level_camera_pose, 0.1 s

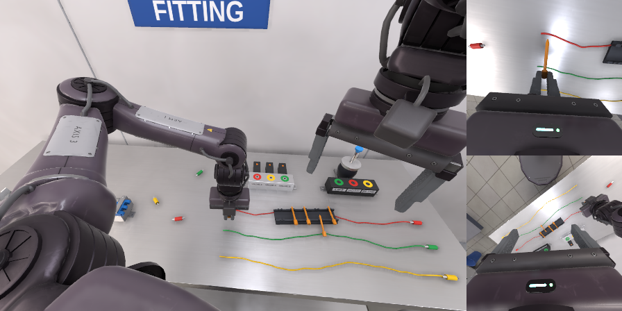R 175 226 183, 0 100 0, -82 0 57, 110. L -14 580 331, -3 100 0, 100 3 -2, 10. Base. Camera 670, 0 69 72, 100 0 0
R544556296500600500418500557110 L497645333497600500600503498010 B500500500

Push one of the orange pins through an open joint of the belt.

R544557296 L481644332495600500600505497000
